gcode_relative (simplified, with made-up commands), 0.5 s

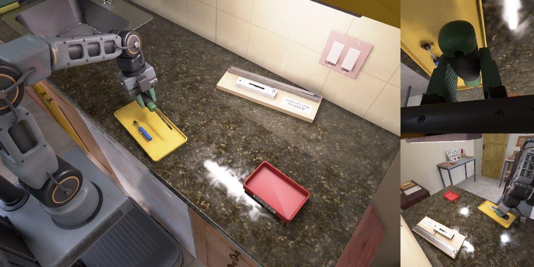R 403 18 69, -2 -21 -98, 98 -18 2, 29. Base. Camera 91 -520 686, 42 42 -80, 67 -74 -3

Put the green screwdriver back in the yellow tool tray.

G91 G1 X-8.2 Y-1.3 Z-37.9 A-1.7 B0.5 C1.5 S0.5
